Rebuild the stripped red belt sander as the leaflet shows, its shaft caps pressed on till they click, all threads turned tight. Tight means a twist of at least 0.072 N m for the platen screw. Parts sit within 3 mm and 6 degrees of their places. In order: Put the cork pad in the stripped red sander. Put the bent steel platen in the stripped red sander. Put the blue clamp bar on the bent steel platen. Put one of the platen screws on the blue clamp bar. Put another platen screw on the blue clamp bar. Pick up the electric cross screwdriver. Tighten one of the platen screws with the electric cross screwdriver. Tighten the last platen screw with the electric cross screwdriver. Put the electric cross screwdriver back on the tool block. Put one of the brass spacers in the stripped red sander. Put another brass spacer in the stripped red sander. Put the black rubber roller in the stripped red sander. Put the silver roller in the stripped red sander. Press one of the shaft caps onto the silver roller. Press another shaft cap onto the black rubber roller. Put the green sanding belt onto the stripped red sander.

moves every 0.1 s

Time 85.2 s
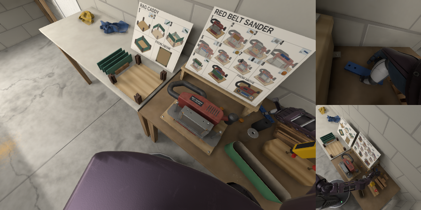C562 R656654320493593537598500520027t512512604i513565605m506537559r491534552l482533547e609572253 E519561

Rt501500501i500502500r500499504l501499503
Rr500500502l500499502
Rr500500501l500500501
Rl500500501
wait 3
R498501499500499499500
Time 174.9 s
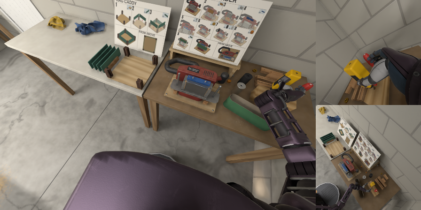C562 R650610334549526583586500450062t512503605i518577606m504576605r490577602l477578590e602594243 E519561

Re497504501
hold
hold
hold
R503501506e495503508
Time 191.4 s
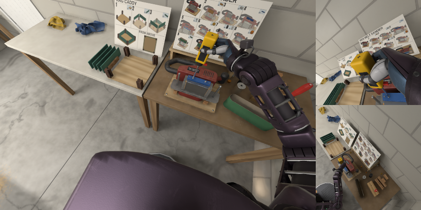C562 R547574351420529552554500584037t513512605i517561606m504562606r490563602l477566592e601588256 E519561

R499497500t502526494i500487497
R499496500500500500500t502523495i500488497m500490496
R499495500t503521496i500489498
R499490500t503520496i500490498m500491497
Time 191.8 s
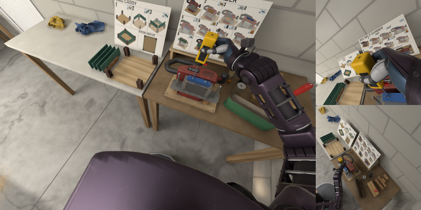C562 R547573351420530552554500584037t511512605i517561606m503561606r490562602l477566592e601588256 E519561

R499485499
R498485498t505520497i500491498
R498495498t503522496i500490498
Rt503525495i500488498m500491497
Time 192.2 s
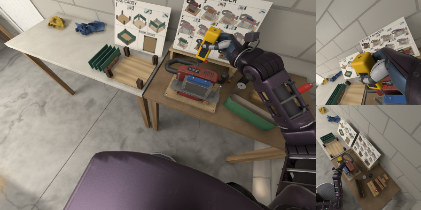C562 R547569351420529552554500584037t513512605i517561606m503561606r490562602l477566592e601586257 E519561

Rt502526494i500488497r500497499
hold
Rt502523495
hold
R498499498t502525494m501490496r500498500
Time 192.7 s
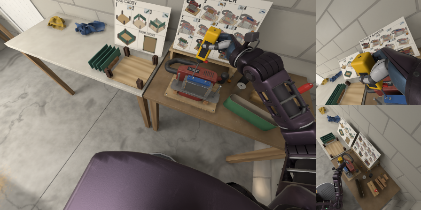C562 R547570351420529552554500584037t513512605i517561606m503561606r490561602l477566592e601586257 E519561

Rt502526494i501487497
hold
Rt502527494
Rt502526494m500490497
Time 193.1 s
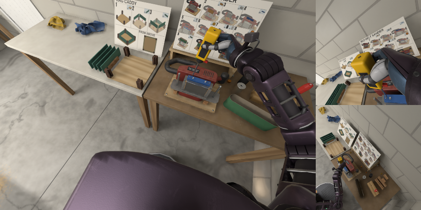C562 R547570351420529552554500584037t513512605i518561606m504561605r490562602l477566592e601586257 E519561

R503498498499501499500t501524495i500488497
R514496494498503498500
R524494491498506496500t501523496i500489498m500491497e514487486
R528494489498506496500t502522496
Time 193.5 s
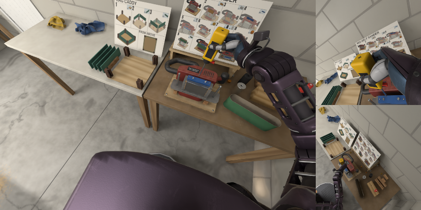C562 R554568349424533556559500581037t512512605i518561606m503561605r490562602l477566592e604584254 E519561

R524496491498505496500i500490498
R515499494498504498500
R507501497
R501503499499501499500t502521496
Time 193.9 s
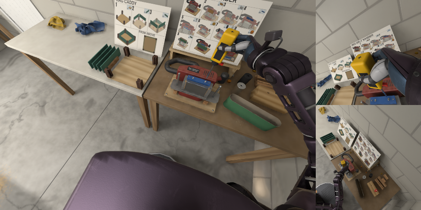C562 R560569347427536558563500578037t512512605i518561606m503561605r490562602l477566592e607581250 E519561

R499502499i500491498m501492497
R499501499
R499500499t502523495i499490498m501491497
Rt503527494i499488497m500490497
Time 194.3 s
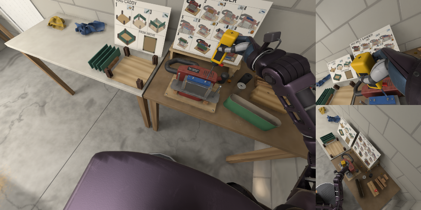C562 R560570347428537558563500578037t512512605i517561606m504561605r490562602l477566592e607581249 E519561

Rt503528493i500487497r500497499
Rt503529493
Rt503527494
Rt503526494
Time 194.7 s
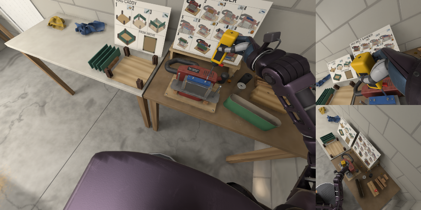C562 R560570347428537558563500578037t513512605i518561606m504561605r490562602l477566592e607581249 E519561

Rt502524495i500489498r500498500
R498500498t502522496i500490498m500491497
R498502497t502521496
R498503497t502520496m500492497
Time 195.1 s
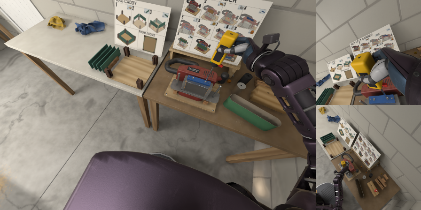C562 R560571347428537558563500578037t513512605i518561606m503561605r490562602l477566592e607582249 E519561

R498503498i500491498
R498503499
R498502500t502525495i500488498m501491497
R498502500t502529493i499486497m501490497r500497499
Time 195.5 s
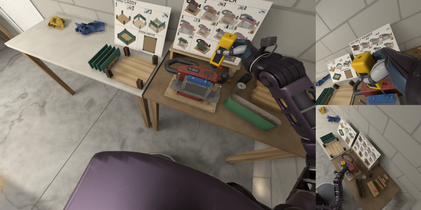C562 R560572347428537558563500578037t513512605i518561606m504561605r490562602l477566592e607582248 E519561

Rm500489496
R499501499t502527493
R499501499t502526494i500487497m500490497
Rt502525495i500488497r500498500
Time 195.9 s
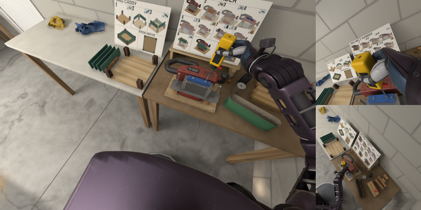C562 R560573347428537558563500578037t513512605i517561606m503561605r489562602l477566592e607583248 E519561

Rt502523495i500489497m501491497
Rt501521496i500490498
Rt501520496m500492497
Rt501521496m500491497
Rt501522496i500489498
Rt501524495i500488497
Rt501525495
R498502500
R498503500m500490497r500497499
R499504500
R499505500
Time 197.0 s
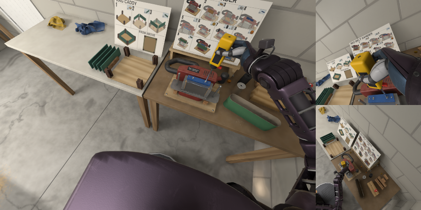C562 R560573347428537559563500578037t514512605i518561605m504561605r490561602l477566592e607583248 E519561

Rt500526494i500487497r500498500
hold
Rt499526494
Rt498526494
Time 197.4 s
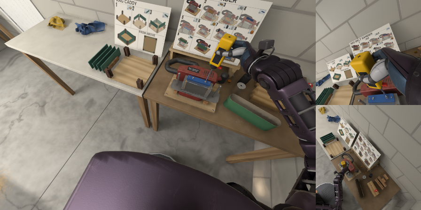C562 R560573347428537559563499578037t514512605i518561605m504561605r490562602l477566592e607583248 E519561

hold
Rt498525494i499488497r500497499
hold
hold
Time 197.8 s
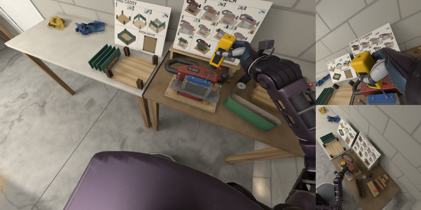C562 R560573347428537559563500578037t514512605i518561605m504561605r490561602l477566592e607583248 E519561

R499504500
hold
Rt498526494i499487498r500498500
hold
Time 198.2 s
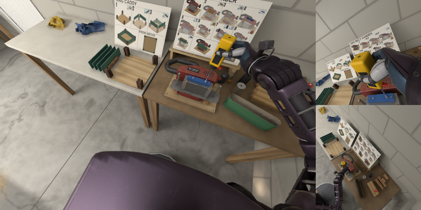C562 R560574347428537559563499578037t514512605i518561605m504561605r490562602l477566592e607584248 E519561

hold
Rt498524495i499488497
R498504501t497522495i500489497m500491497
Rt497520496i500490498
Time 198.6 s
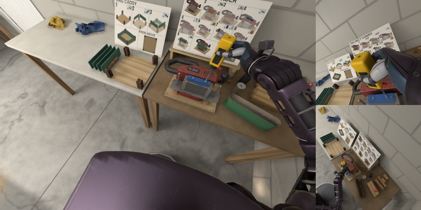C562 R560574347428537559563499578037t514512605i518561606m504561605r490562602l477566592e607584248 E519561

hold
Rt497524495i499488498
Rm499490497
R499504500t497523495i499488497
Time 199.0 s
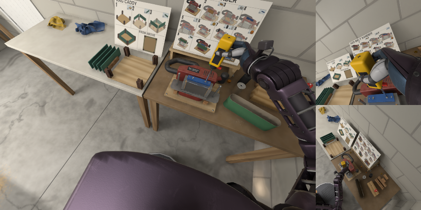C562 R560574347428537559563500578037t513512605i518561606m504561605r490562602l477566592e607584248 E519561

Rt497522495i499489497m500491497
Rt497521496
hold
R499504501t498527493i500487497m500490496r500497499
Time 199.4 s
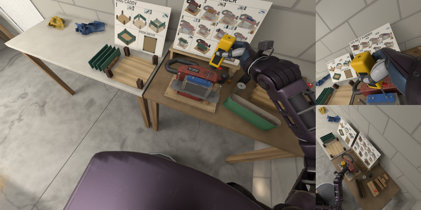C562 R560574347428537559563500578037t513512605i518561605m504561605r490562602l477566592e607584248 E519561

Rt498531491i500485496m499489496
Rt498532491r500497499
hold
Rt498530492
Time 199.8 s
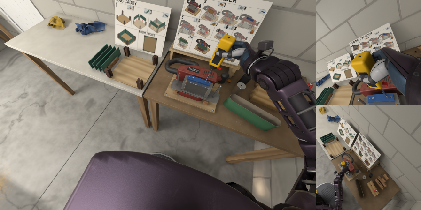C562 R560574347428537559563500578036t513512605i518561605m503561605r490562602l477566592e607584248 E519561

Rt498527493i499486497
Rt497525494i499488497m500490497r500498500
R499504500t497523495i499489498m500491497
Rt497522495
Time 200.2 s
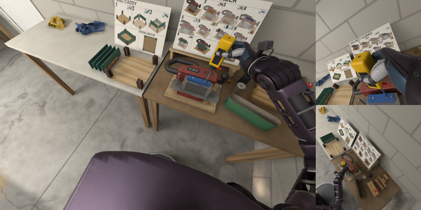C562 R560574347428537559563500578037t513512605i518561605m503561605r490562602l477566592e607584248 E519561

Rt497521496i499490498
Rt496520496
Rt497522495i500489497
Rt497525494i500488497
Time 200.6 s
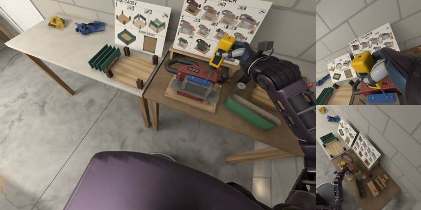C562 R560574347428537559563500578037t513512605i518561605m503561605r490562602l477566592e607584248 E519561

Rt498528493i500487497m500490497r501497499
Rt499533490i499484496m500488496r501496499
Rt499534490i499483496
hold
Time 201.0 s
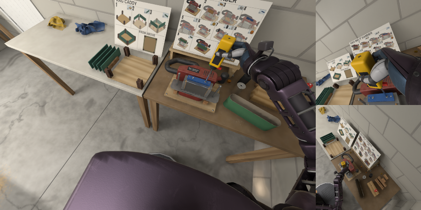C562 R560574347427537558563500578036t512513605i518561605m503561605r490562602l477566592e607584248 E519561

Rt499532491i499484496r500496499
R499504502t499528492i499485496m500488496r500497499
Rt499525494i499487497m500489496
Rt500523495i499489497m500490496r500497499
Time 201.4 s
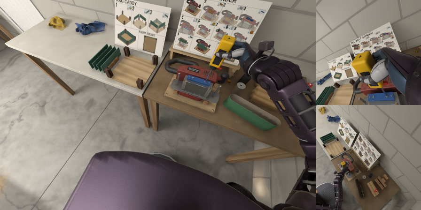C562 R560574347427536557562500579037t510512604i518561606m503562606r490564602l477566592e607583248 E519561

Ri499488497m500489496
Rt502526495i499487497
Rt503530493i500485496m500487495r500496499
Rt504533492i499483496r500495499
Rt504533491i499483495
R500504503500502499500
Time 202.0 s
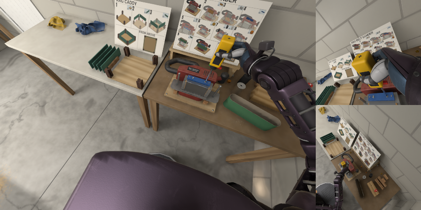C562 R560574347426536557561500579037t511513604i518561606m504562606r490564602l477567592e608583248 E519561

R500504502500501499500t503531492i499484495
hold
R500503502499501500500t503529493i499485496
Rt503527494m500488495r500496499
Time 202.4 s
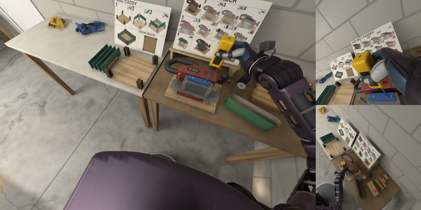C562 R560574347425536556560500580037t511512604i518561606m504562606r490564602l477567592e608583247 E519561

R500503502499500499500i500486496
R500502502t503526495i500486497m500488496
hold
R500502501500500500500
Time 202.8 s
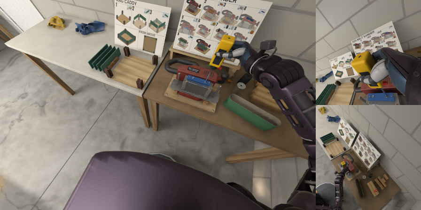C562 R560574347425537554559500581037t512512604i518561606m504562606r490563602l477567592e608582248 E519561

Rt503526495i499487497
R499501501500500499500
Rt503524495m500489496
R499501501499500499500i499487497
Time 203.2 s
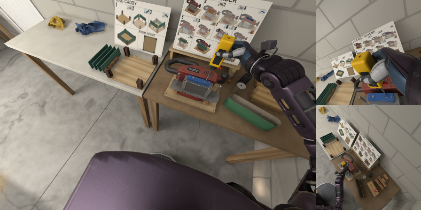C562 R560574347424537553557500582037t512512604i518561606m504562606r490563602l477567592e608582247 E519561

R499501501499500500500r500497500
R499500501500499500500
hold
hold
